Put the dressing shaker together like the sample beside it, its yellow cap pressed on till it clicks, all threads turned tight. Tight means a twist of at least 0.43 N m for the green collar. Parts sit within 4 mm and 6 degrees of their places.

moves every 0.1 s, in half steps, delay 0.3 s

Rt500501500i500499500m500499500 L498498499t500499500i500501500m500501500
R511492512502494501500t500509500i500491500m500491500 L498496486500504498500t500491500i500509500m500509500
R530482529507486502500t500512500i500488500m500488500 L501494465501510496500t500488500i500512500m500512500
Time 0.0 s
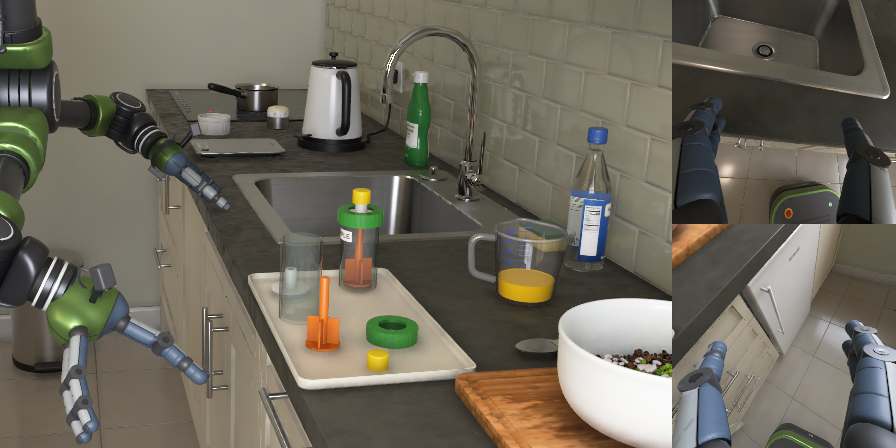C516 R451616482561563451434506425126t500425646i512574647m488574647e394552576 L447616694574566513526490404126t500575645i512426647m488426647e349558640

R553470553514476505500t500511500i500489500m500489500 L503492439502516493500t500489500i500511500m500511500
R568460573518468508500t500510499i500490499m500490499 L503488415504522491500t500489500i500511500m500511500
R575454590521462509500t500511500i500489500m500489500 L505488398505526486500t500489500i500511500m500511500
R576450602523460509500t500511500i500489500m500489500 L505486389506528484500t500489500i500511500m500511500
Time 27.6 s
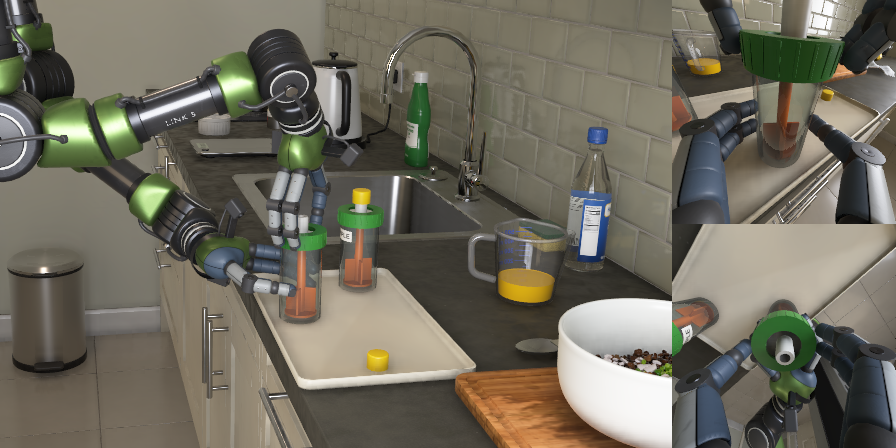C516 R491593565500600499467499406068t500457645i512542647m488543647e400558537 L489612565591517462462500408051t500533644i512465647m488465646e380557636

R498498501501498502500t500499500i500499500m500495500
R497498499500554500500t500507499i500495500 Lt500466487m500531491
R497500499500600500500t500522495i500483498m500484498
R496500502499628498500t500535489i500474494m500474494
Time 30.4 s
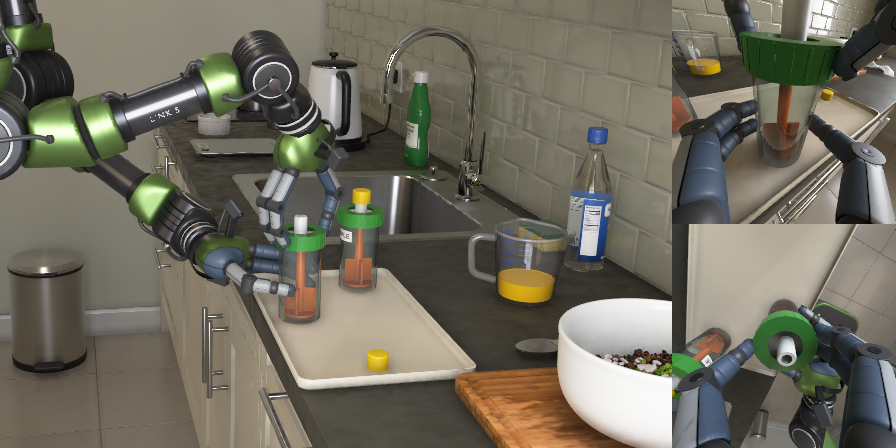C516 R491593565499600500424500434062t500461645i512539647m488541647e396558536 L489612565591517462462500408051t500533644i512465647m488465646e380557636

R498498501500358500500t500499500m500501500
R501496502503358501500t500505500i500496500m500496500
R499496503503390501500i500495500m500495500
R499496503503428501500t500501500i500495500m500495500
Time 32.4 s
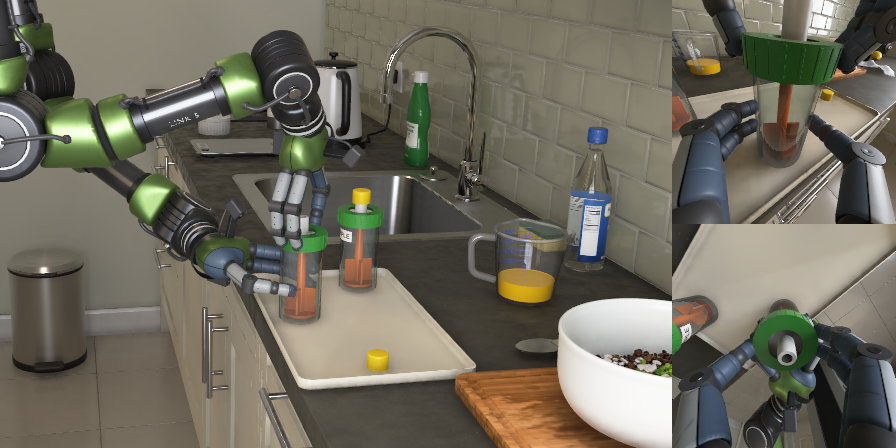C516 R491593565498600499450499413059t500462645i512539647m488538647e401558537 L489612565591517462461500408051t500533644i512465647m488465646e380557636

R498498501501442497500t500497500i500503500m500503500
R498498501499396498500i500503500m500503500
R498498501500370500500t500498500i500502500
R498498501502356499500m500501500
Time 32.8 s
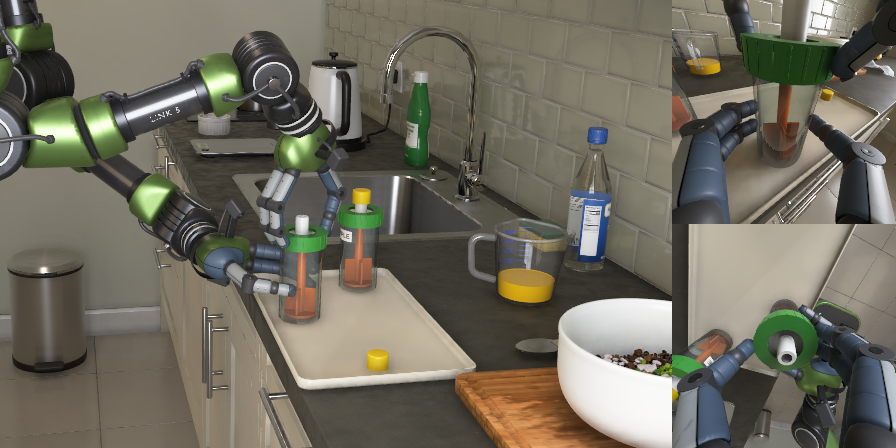C516 R491593565499600500426500432064t500460645i512541647m488541647e396558536 L489612565591517462461500408051t500533644i512465647m488465646e380557636

R499498503502358499500t500505501i500496500m500496500
R499496503504388498500i500495500m500495500
R499496503503434501500t500500501i500495500m500495500
R498498501501498502500i500495500m500501500
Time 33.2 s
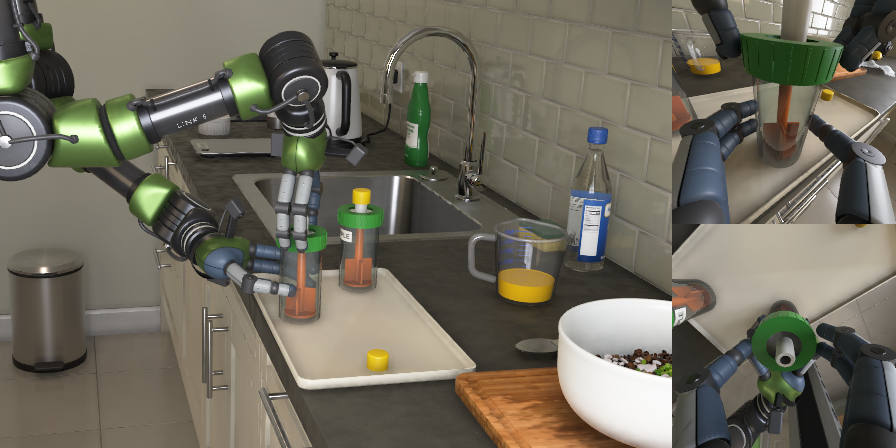C516 R491593565500600499486499401068t500458645i512543647m488543647e403557537 L489612565591517462462500408051t500533644i512465647m488465646e380557636

R497498499501554502500t500508499i500495500m500495500
R497498499500600500500t500524495i500485498m500484498 Lt500466488i500531490m500531490
R496500500500628500500t500536489i500475494m500472494
R496500502500644500500t500536488i500473493m500471493
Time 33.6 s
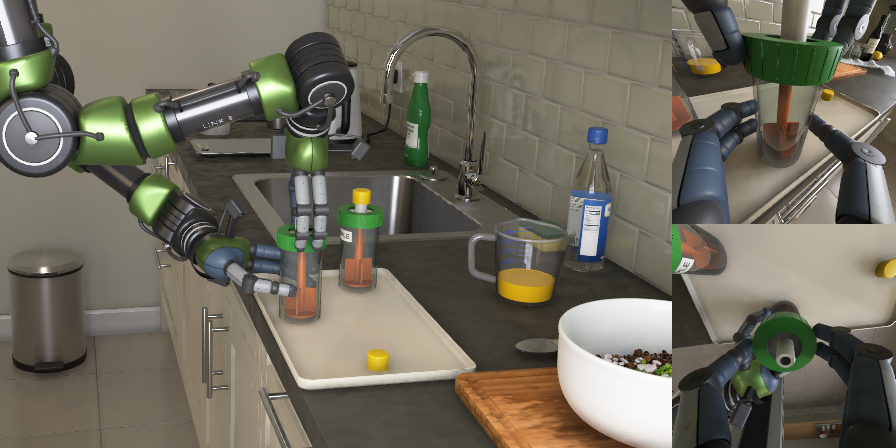C516 R491593565500600500518500402064t500459646i512538647m488540647e411556538 L489612565591517462462500408051t500533644i512465647m488465646e380557636

R498498501501642497500t500525493i500480496m500479496
R499498503501612497500t500508499i500493499m500493499
Rt500498500i500501500m500501500
R499498503501504497500t500497500i500502500m500502500
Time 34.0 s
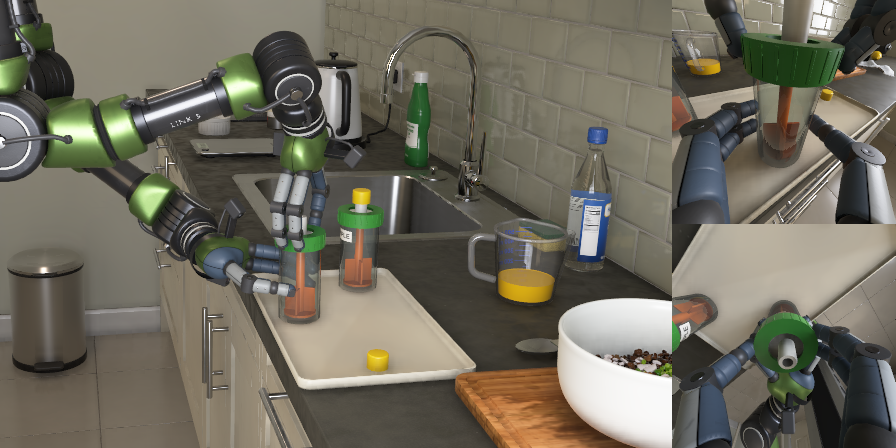C516 R491593565499600499452499412059t500463645i512537647m488540647e402558537 L489612565591517462461500408051t500533644i512465646m488465646e380557636

R499498503501448497500t500496500i500503500m500503500
R498498501499402498500i500503500m500503500
R498498501500372500500t500498500m500502500
R498498501502358499500m500500501
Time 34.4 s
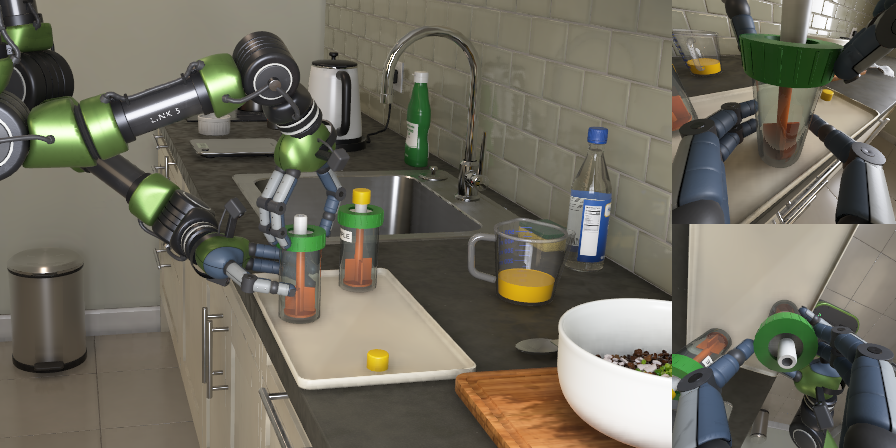C516 R491593565499600500427500431064t500460645i512540647m488542647e396558536 L489612565591517462462500408051t500533644i512465646m488465646e380557636

R499496503502358499500t500505501i500496500m500496500
R499496503502390499500i500495500m500495500
R499496503503428501500t500505500i500495500
R498498501503462501500t500499500i500499500m500495500
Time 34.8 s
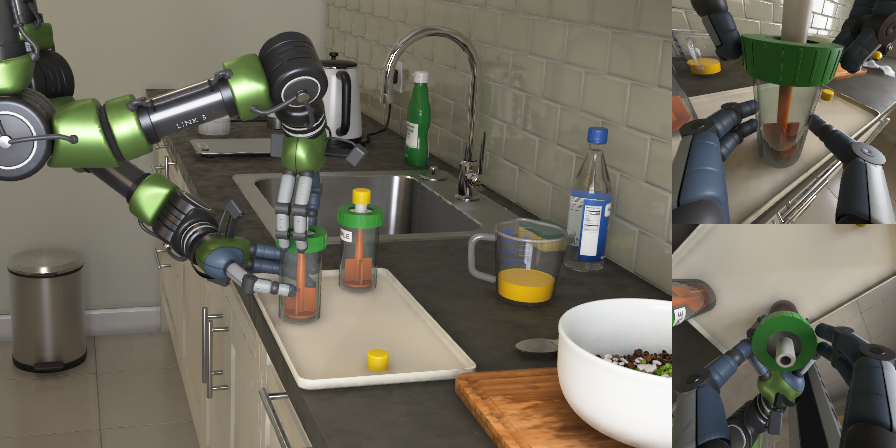C516 R491594565500600499486499401068t500458645i512542647m488544647e403557537 L489612565591517462462500408051t500533644i512465646m488465646e380557636

Rt500507499i500495499m500495499
R497498499500494500500t500522495i500484497m500484497
Rt500536489i500474494m500475494
Rt500537488i500472494m500472494
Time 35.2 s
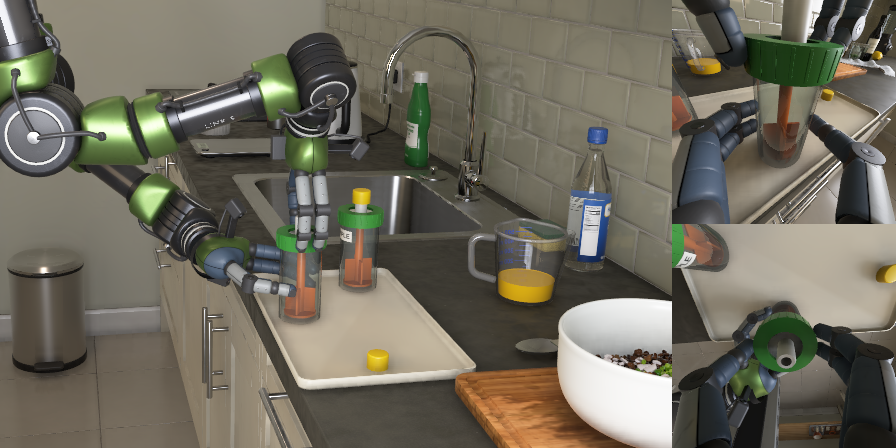C516 R491593565500600500527500404064t500459646i512540647m488540647e411556538 L489612565591517462462500408051t500533644i512465646m488466646e380557636

Rt500535489
R498498501500504500500t500530491i500475495m500475495
R498498501500526500500t500528493i500477496m500477496
R498498501500554500500t500527493i500478496m500478496
R497498499500588500500t500526493i500479496m500479496
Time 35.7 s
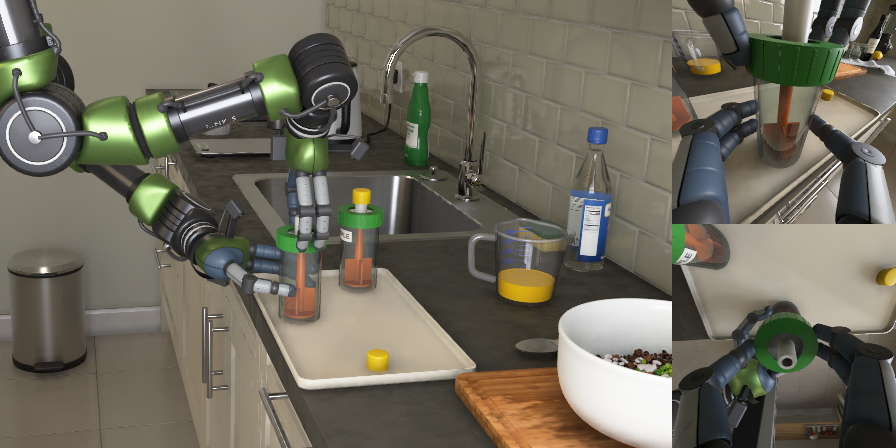C516 R491594565500600500528500404059t500462645i512538646m488539646e412556538 L489612565591517462462500408051t500533645i512466646m488466646e380557636

R496498500500612500500t500525494
R496498500500626500500
R496498500499632498500m500480496
R496498502499634498500
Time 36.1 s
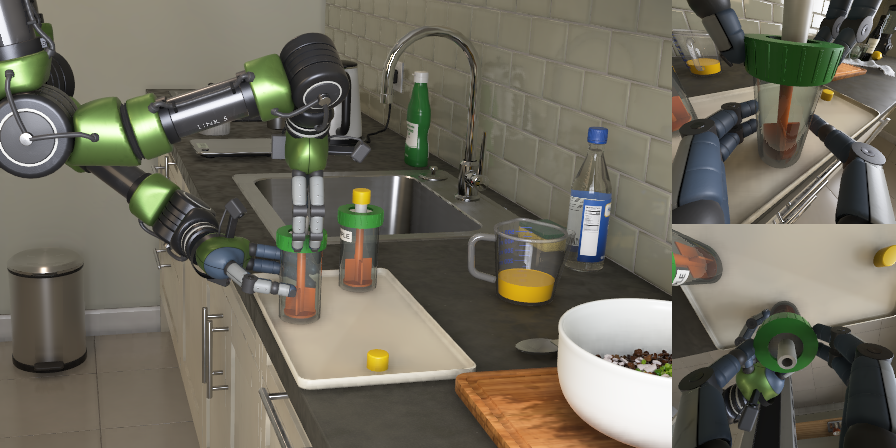C516 R491594565500600500505500400059t500462645i512538646m488539646e408557537 L489612565591517462462500408051t500533645i512466646m488466646e380557636

R498498501501630497500t500519496i500485498m500485498
R498498501501600497500t500507500i500495500m500495500
R499498503501562497500t500499500i500501500m500501500
R498498501499508498500t500498500i500502500m500502500
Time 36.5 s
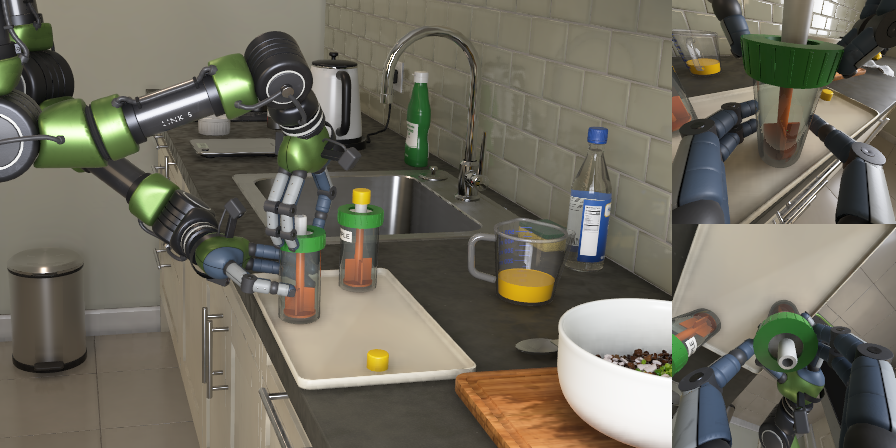C516 R491594564499600499439498421059t500462645i512538646m488539646e398558537 L489612565591517462461500408051t500533645i512466646m488466646e380557636

R496498502499460498500t500497500i500503500m500503500
R498498501500416500500t500497500i500503500m500503500
R498500501500386500500i500502500m500502500
R498498501500370500500m500500499
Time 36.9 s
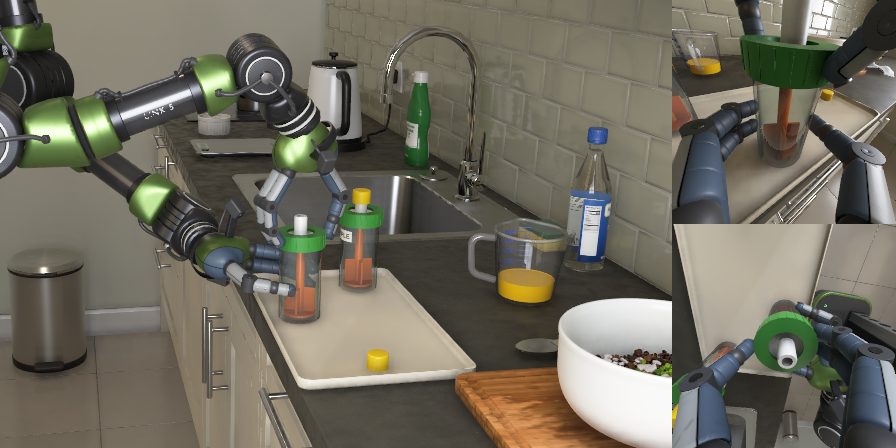C516 R491594565500600500412500452064t500460645i512540646m488541647e394558536 L489612565591517462462500408051t500533645i512465646m488466646e380557636

R499498503502362499500t500499500
R499496503502360499500
R499496503503366501500t500505500i500496500m500496500
R499496503503396501500i500495500m500495500
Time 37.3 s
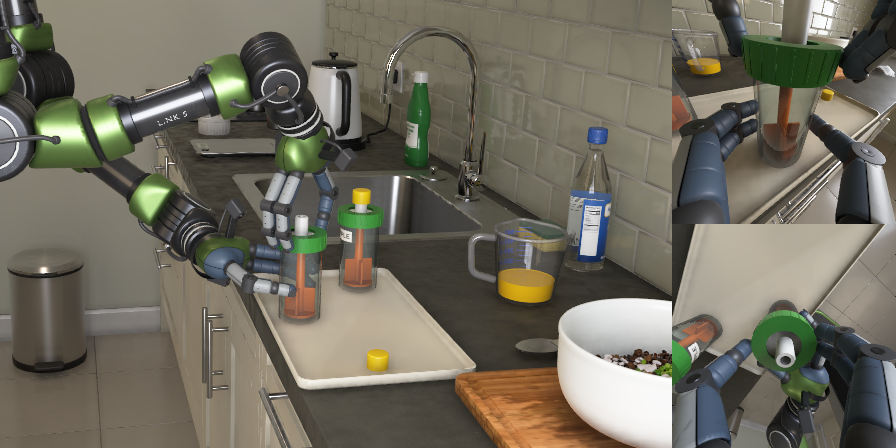C516 R491594564499600499448498415069t500457645i512543646m488543647e399558537 L489612565591517462462500408051t500533645i512466646m488466646e380557636

R498496501503436501500t500505500i500495500
R498498501502492499500t500500501i500499500m500500501
R498498501500540500500t500514498i500489499m500490499
R498500501500584500500t500528493i500479496m500479496
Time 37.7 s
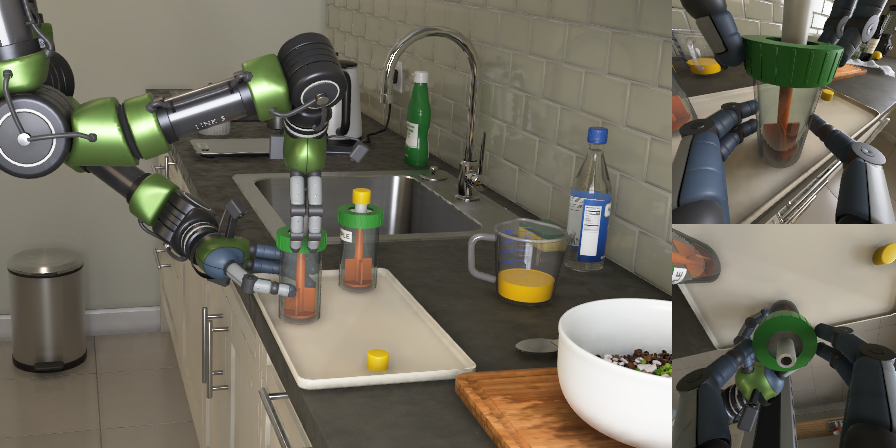C516 R491594565500600499518499402064t500459645i512540646m488540646e410556538 L489612565591517462462500408051t500533645i512466646m488466646e380557636

R498500501500614500500t500538487i500470493m500470493
R498498501500630500500t500534489i500472494m500472494
R497498499499638498500t500532490i500473494m500473494
R497498499501640497500t500529492i500475495m500475495
